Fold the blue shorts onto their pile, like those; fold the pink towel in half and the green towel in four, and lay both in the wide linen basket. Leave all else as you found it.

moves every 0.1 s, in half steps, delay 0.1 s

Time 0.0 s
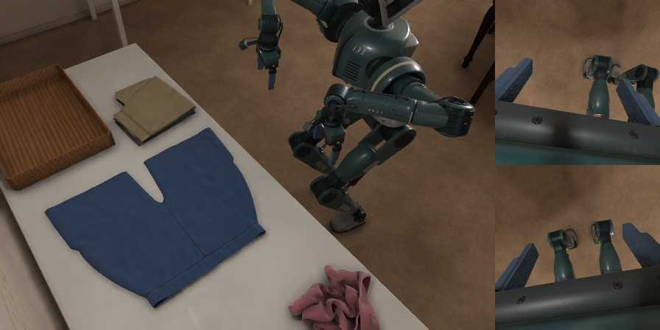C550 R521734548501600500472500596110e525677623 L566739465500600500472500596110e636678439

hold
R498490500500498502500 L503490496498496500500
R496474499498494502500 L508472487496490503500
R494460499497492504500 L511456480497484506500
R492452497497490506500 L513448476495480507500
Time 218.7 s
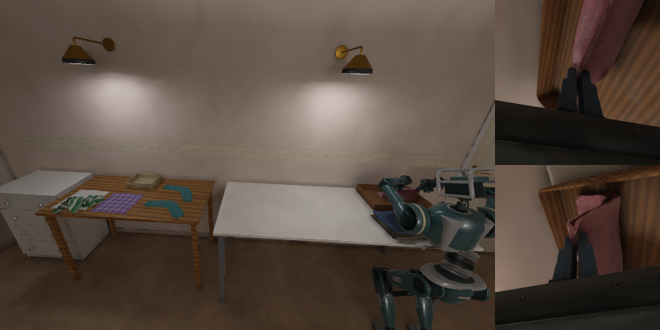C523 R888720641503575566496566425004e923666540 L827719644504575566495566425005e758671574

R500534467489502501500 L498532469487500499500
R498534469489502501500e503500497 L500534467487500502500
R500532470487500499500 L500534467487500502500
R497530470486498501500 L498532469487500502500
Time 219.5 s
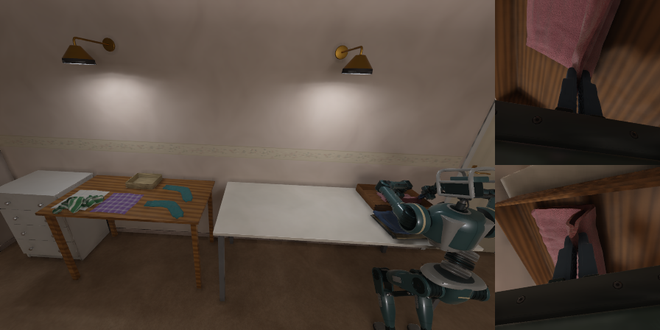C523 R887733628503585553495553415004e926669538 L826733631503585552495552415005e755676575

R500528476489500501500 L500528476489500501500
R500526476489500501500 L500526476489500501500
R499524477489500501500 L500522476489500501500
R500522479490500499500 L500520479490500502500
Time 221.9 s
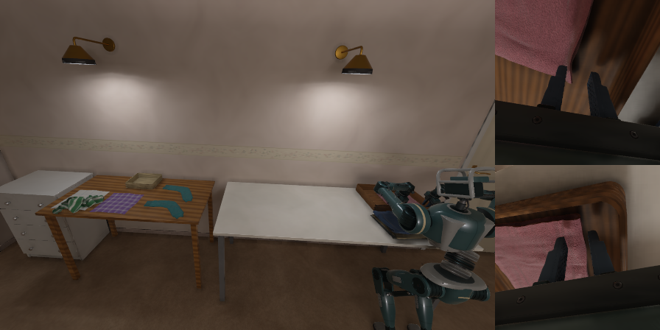C523 R886738609501597526495526404033e928668535 L826737613502596526494526404029e753677576

R500438494489500501500 L501438496487500499500
R500428500490500499518e487468502 L500428500489500501531
R497432500493494499500 L492432503494498500500
R494442498497488497500 L486442504500496500500e493464493
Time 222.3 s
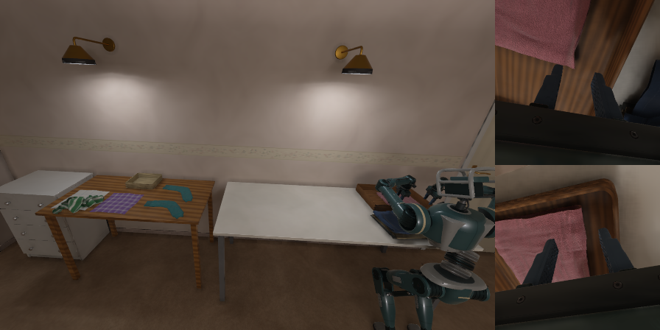C523 R886726609501598520495520402058e926664535 L825725612501598519494519402043e754673575

R493446496500484497500 L480448504503496500500
R491444495500484497500 L479448503501496499500
R490446494500484497500 L476448503501494499500
R488448492500482497500 L473448503
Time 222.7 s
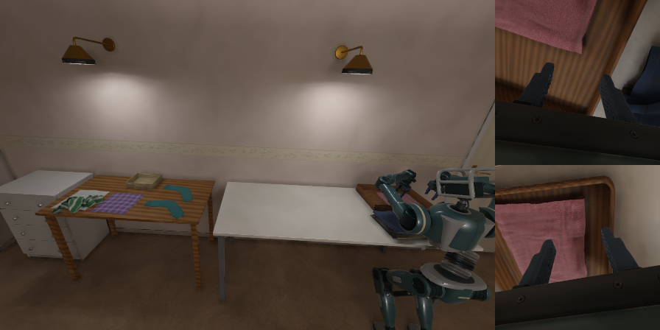C523 R884712608501598519508519402060e925659534 L821712613501598520498520402060e751666574

R488450489500478494500 L472452502501496501500
R487452491500474494500 L472454502501496499500
R482454490500470494500 L469456502501496499500
R481454488501470493500 L465454501501496499500
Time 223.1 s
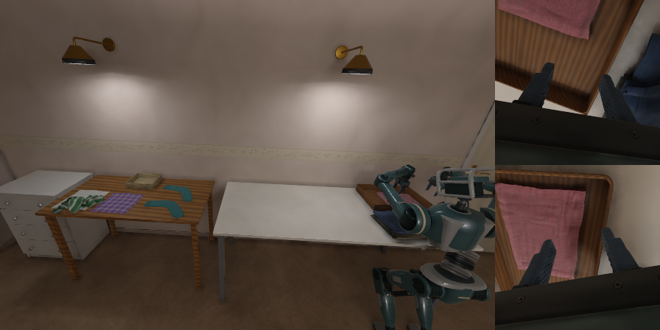C523 R881702605500598519527518405060e924656534 L814702613501598522501522402060e746662572

R481456488501470493500e490476496 L463456499
R479458487500472494500 L463460496501496501500
R479464487500472494500 L463462496503496500500
R478466486500472494500 L463466496e469480486
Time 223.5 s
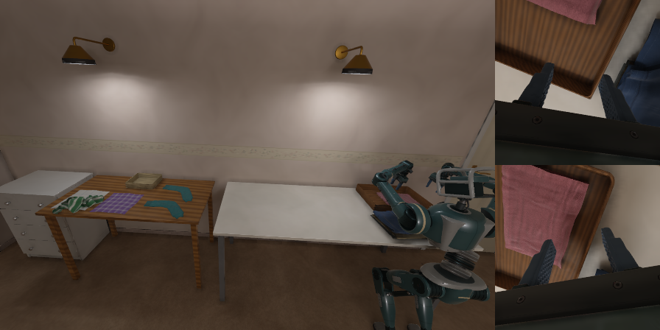C523 R878694603501598520545517412060e922652533 L808694613501597523503523403060e741659571

R476470484500474494500 L462468498501498499500
R478472486501476496500 L463472496500496500500
R478476486501476496500 L463474496500496500500
R479482487501478496500 L467480495
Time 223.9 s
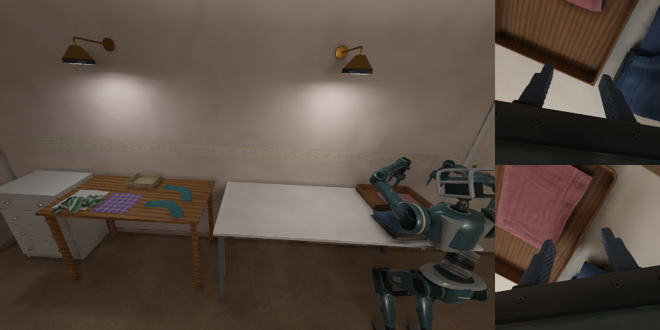C523 R872687600501598521563516424060e920649533 L799687612501597524506523403060e733655567

R485490492500486497500 L479488497501498499500
hold
hold
hold
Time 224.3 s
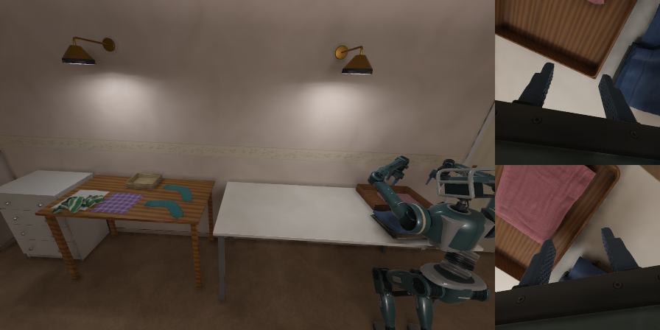C523 R871686599500598521568515428060e920649534 L796685612501597524507524403060e731655567

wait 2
B500502500
B499503500
B499504500
B499505500
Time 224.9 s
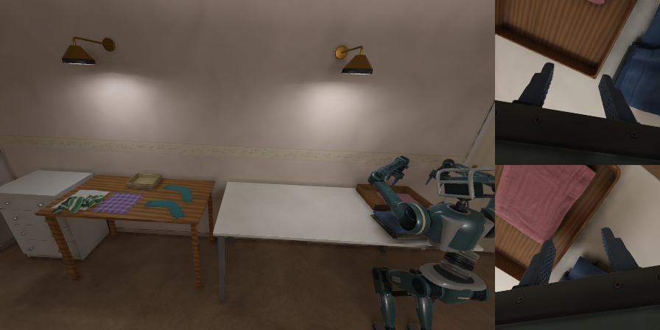C523 R870686599500598520568515428060e919649533 L795686612501597524507524403060e730655567

B499507500
B498508500
B498509500
B498510500
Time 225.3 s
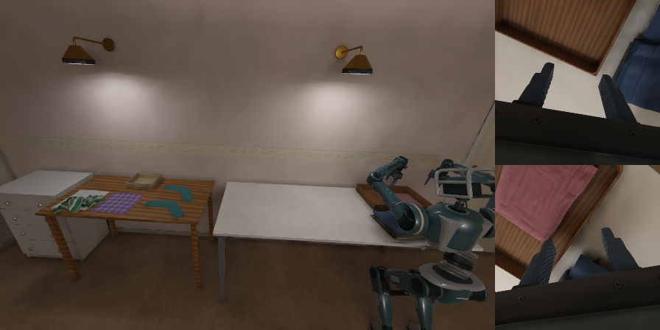C523 R867686598500598520568515428060e915649533 L792686611501597524507524403060e727655566

R500500500 B498512500
B497513500
B497514500
B496515500
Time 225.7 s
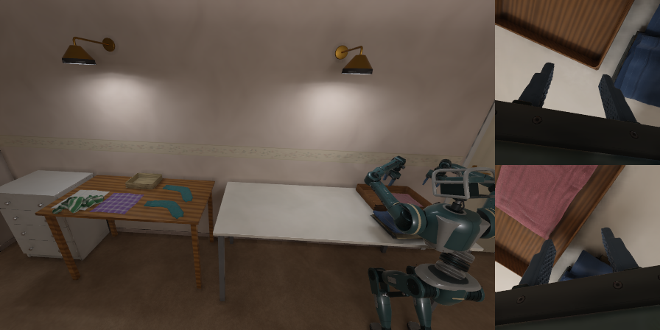C523 R862686597500598520568515428060e910649532 L787686610501597524507524403060e721655565

B496516500
B496517500
B497518500
B496519500
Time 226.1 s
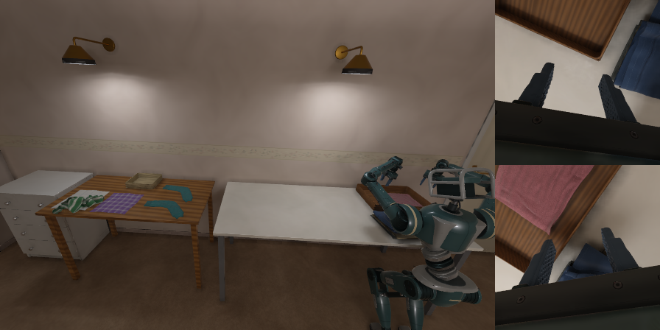C523 R856686596500598521568515428060e905649531 L781685609501597524507524403060e716655564

B496520500
B495522500
B495523500
B495524500
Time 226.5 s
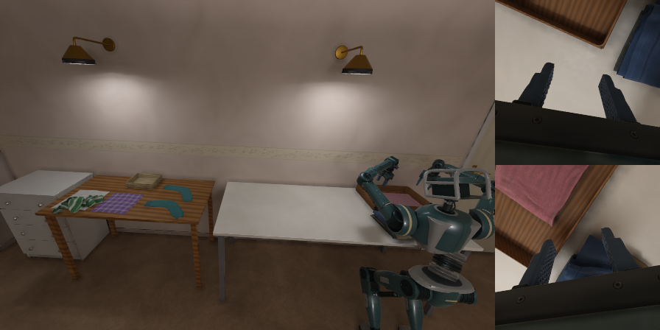C523 R846686595500598521568515428060e894649529 L771686608501597524507524403060e705655562

B495524500
B494525500
B494527500
B494528500
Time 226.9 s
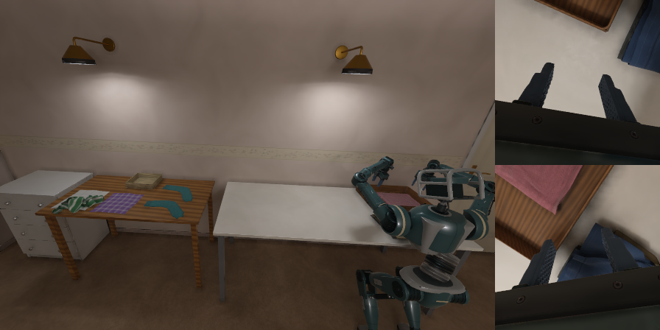C523 R835686593500598521568515428060e883649527 L761686606501597524507524403060e694655561

B494529501
B494529501
B493530500
B493531500
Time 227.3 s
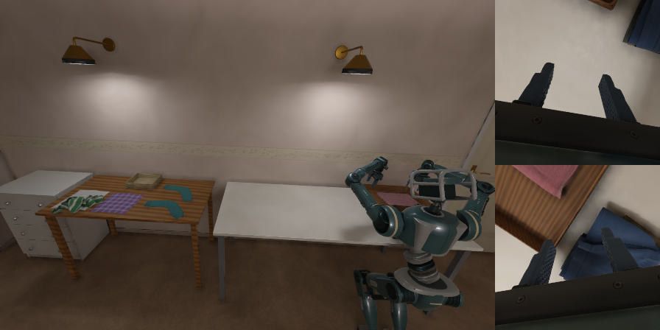C523 R822686591500598521568515428060e870649526 L748685604501597524507524403060e681655559

B493532500
B493533500
B493533500
B493534500
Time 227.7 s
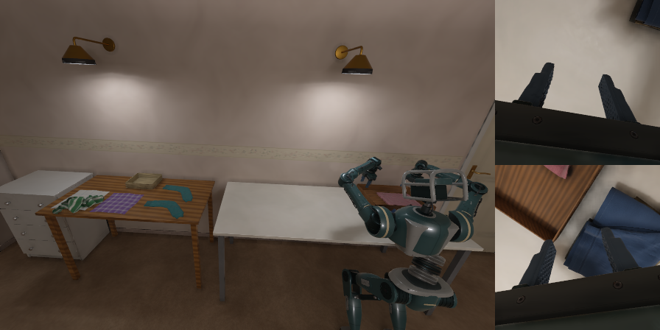C523 R810686589500598521568515428060e860649524 L736686602501597524507524403060e671655557

B493535500
B492536500
B492536500
B492537500
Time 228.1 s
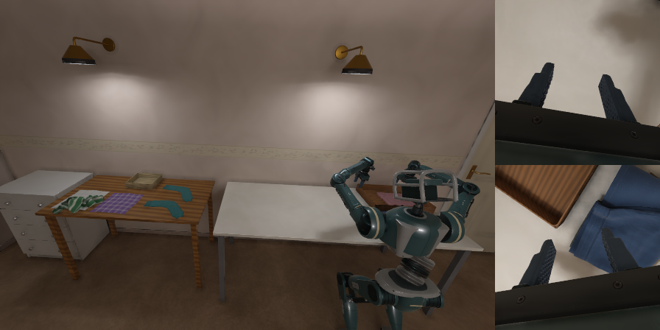C523 R793686586500598520568515428060e841649521 L719686599501597524507524403060e652655554

B492538500
B492538500
B491538500
B491539500
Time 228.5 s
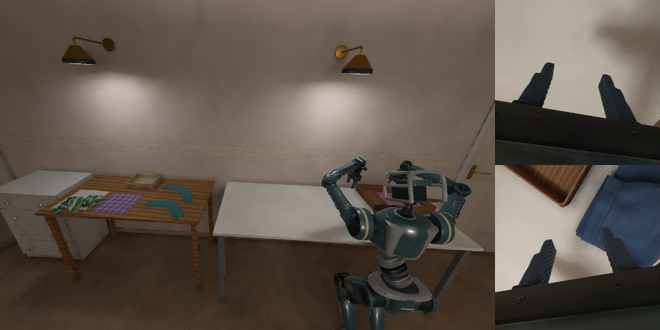C523 R779686584501598521568515428060e829649519 L705685597501597524507524403060e640655552

B491540500
B492541500
B492540501
B491541501
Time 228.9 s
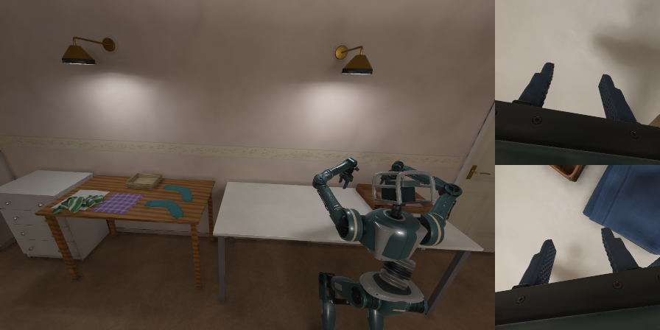C523 R760686581500598521568515428060e807649516 L685685594501597524507524403060e618655548

B491541500
L499500499 B491542500
B491542500
B491542500
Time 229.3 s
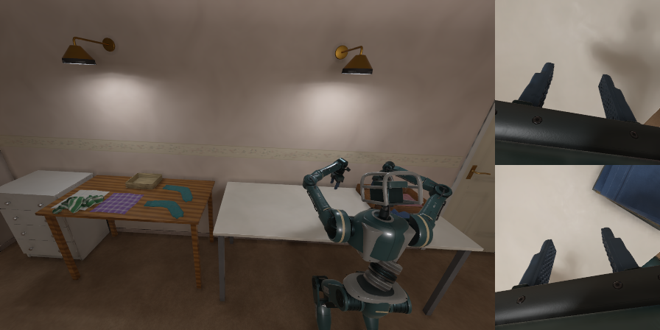C523 R744686578500598521568515428060e794649513 L670685591501597524507524403060e605655546

B491542500
B491542500
B491542500
B491542500
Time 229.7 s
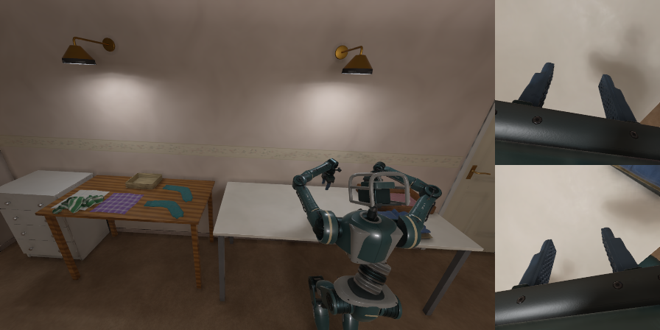C523 R724686575500598521568515428060e771649510 L649686588501597524507524403060e582655542

B490543500
B490543500
B491543500
B491542500
